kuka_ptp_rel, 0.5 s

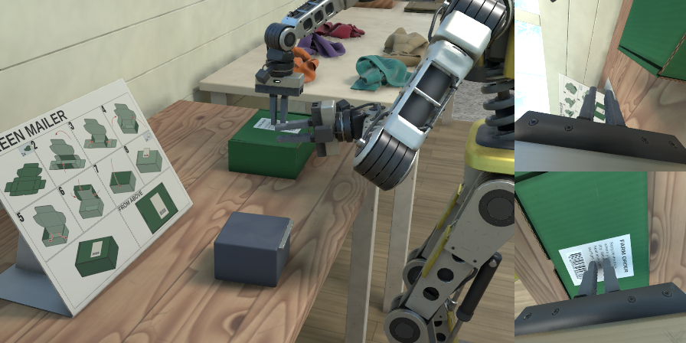R joints 91 7 -115 71 100 -67 -33, 494 -12 91, 1 0 -100, 100 8 1, 12. L joints 25 45 -79 126 -48 -91 4, 414 183 134, 96 22 -17, -17 -4 -98, 16. Torso joints 436. Base. Camera -26 1405 612, 35 -85 -40, -93 -38 0

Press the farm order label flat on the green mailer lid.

R: PTP_REL {A1 2.97, A2 2.91, A3 -1.97, A4 11.30, A5 -1.45, A6 2.32, A7 7.79}
L: PTP_REL {A1 -0.03, A2 0.00, A3 -0.03, A4 -0.12, A5 -0.04, A6 0.06, A7 0.13}
